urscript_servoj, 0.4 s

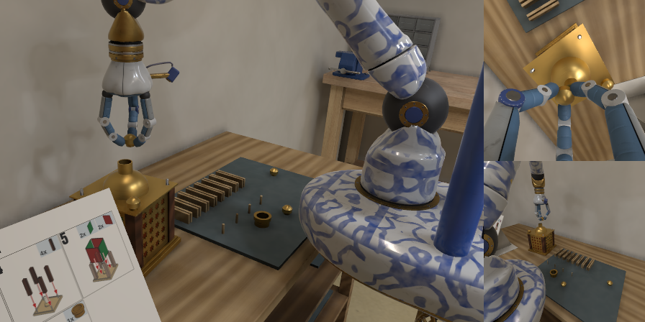R joints -9 37 31 82 -20 67 -81, 516 258 249, 0 -1 -100, -57 82 -1, 19, tips 0 -17 146, 15 8 147, -16 9 146. Torso joints 577. Base. Camera -58 820 542, 46 -80 -39, -85 -52 6
servoj([-0.1643, 0.6452, 0.5451, 1.4278, -0.3554, 1.1716, -1.4159])
rq_move(222)
set_thumb([0.000, -0.017, 0.146])
set_index([0.015, 0.008, 0.147])
set_middle([-0.016, 0.009, 0.146])
set_torso([0.577])
set_base([0.000, 0.000, 0.0000])

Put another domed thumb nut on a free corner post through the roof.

servoj([-0.2617, 0.8250, 0.6481, 1.0717, -0.4785, 1.3858, -1.9331])
rq_move(248)
set_thumb([0.000, -0.004, 0.140])
set_index([-0.002, -0.001, 0.137])
set_middle([0.000, 0.000, 0.137])
set_base([0.000, 0.000, 0.0001])
